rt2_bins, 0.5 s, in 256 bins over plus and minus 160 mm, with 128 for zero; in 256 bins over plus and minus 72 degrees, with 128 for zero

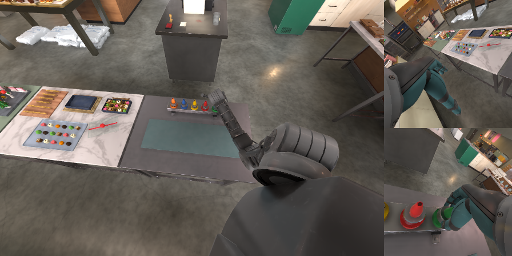R 332 -640 90, 0 -1 -100, -2 -100 1, 37, tips 13 19 124, 24 71 125, 6 72 125, -11 43 56. L 553 292 437, 0 0 -100, -100 0 0, 96, tips 15 12 123, 21 -106 124, 4 -106 125, -13 -107 122. Base. Head -60 62. Camera 193 -56 819, 24 -41 -88, -86 -50 0

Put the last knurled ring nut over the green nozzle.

0 129 128 127 129 128 169 125 125 103 133 129 142 130 128 142 131 128 127 130 128 128 128 128 128 128 0 128 128 128 128 128 128 128 128 128 128 128 128 128 128 128 128 128
